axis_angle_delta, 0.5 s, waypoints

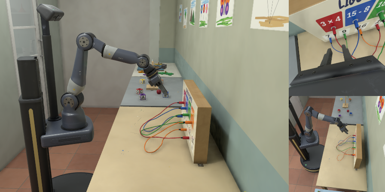R 575 -217 216, 55 -19 -82, -33 -94 0, 34. Base. Camera 22 -1516 612, 30 91 -29, 95 -31 1

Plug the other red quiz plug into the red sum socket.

position: -5.0 1.7 1.1; rotation: -0.05 1.00 0.00 0.7
base: 0.1 0.0 0.0
